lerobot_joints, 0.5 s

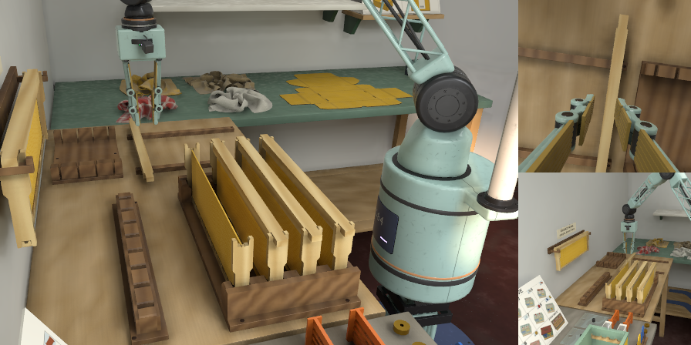R joints 24 35 98 1 48 60, 742 -310 141, -1 2 -100, 99 10 -1, 35. Torso joints 57. Base. Camera 743 1097 621, -21 -88 -42, -98 21 4
{"j1.pos": 23.9, "j2.pos": 35.2, "j3.pos": 98.4, "j4.pos": 1.2, "j5.pos": 47.5, "j6.pos": 59.5, "grip.pos": 20, "t1.pos": 57.3, "forward.pos": 0.0, "left.pos": 0.0, "turn_left.pos": 0.0}

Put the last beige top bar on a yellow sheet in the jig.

{"j1.pos": 26.4, "j2.pos": 40.9, "j3.pos": 94.8, "j4.pos": -0.2, "j5.pos": 44.2, "j6.pos": 57.9, "grip.pos": 20, "t1.pos": 57.3, "forward.pos": 0.0, "left.pos": 0.0, "turn_left.pos": 0.0}
